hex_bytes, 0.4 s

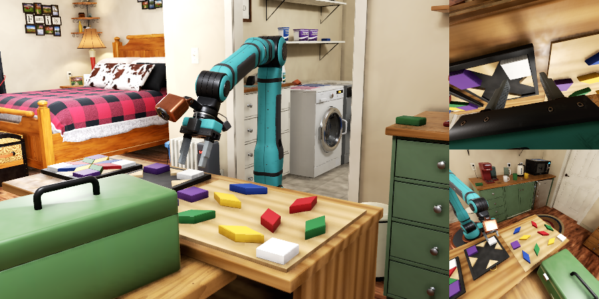R -96 305 1221, -27 89 -36, 80 0 -59, 63. Camera 1250, 0 22 98, 100 2 0

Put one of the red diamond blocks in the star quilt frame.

70BC527637BF8067666DA
